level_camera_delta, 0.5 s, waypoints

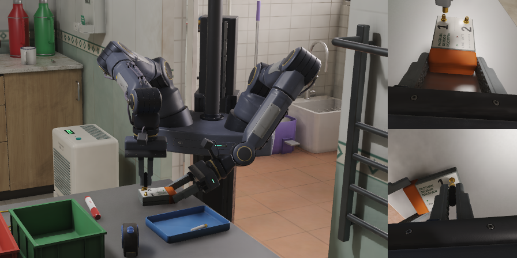R -116 613 1654, 0 100 0, -100 0 -6, 9. L -40 663 1695, -86 44 -26, -29 0 96, 64. Camera 1504, 1 27 96, 100 -2 0

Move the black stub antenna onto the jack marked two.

R491493529500500500497 L500500500500500500490
